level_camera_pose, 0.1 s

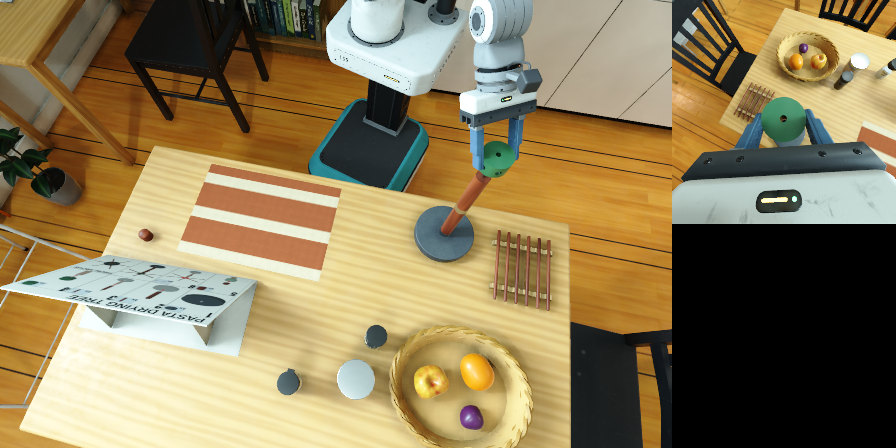R 273 577 361, 17 79 -59, -96 0 -28, 57. Base. Camera 1719, -2 93 38, 100 2 0
R568644340517579441404500472057 B500500500

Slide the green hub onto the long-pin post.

R568645340517579441404500472047
